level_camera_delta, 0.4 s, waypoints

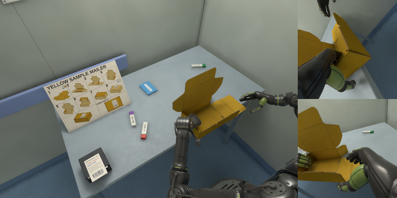R 524 812 641, -80 54 -25, -37 -11 92, 73, tips 15 3 124, 21 91 125, 4 91 125, -12 92 121, -28 93 108. L 192 879 541, -17 94 29, -86 0 -51, 55, tips 14 -11 124, 20 -82 126, 3 -80 125, -13 -79 122, -28 -81 110. Base. Camera 1687, -4 75 66, 100 5 0

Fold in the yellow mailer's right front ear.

R500500500500500500501t500500500i500500500m500500500r500500500l500500500 L513499516460498490528t501515500i501487499m500485500r500483499l500484496 B500500500
